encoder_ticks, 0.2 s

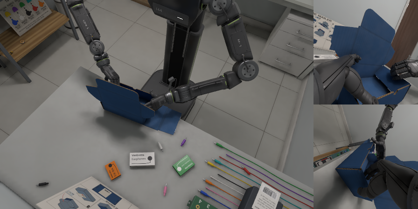R joints 97 42 -134 105 -1 -3 40, 514 -102 871, 56 9 -82, -11 99 3, 30, tips 12 18 104, 18 61 106, 3 61 105, -11 61 102, -23 63 92. L joints 27 50 -63 103 90 6 24, 491 70 881, 13 -91 -39, -97 -5 -22, 81, tips 15 32 89, 18 -110 90, 4 -111 91, -11 -111 88, -26 -107 66. Torso joints 736. Base. Camera 921 375 1740, -44 -23 -86, -51 86 3
3153,2521,519,3246,2038,2018,2501,30,12,18,104,18,61,106,3,61,105,-11,61,102,-23,63,92,2360,2614,1329,3222,3075,2118,2320,81,15,32,89,18,-110,90,4,-111,91,-11,-111,88,-26,-107,66,736,0,0,2048

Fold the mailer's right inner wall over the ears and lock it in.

3285,2547,479,3298,2122,2070,2572,38,12,11,104,18,67,106,3,67,105,-11,68,102,-23,69,92,2376,2607,1298,3206,3000,2138,2413,81,-6,28,87,18,-110,90,4,-110,91,-11,-111,88,-38,-105,67,735,0,0,2048
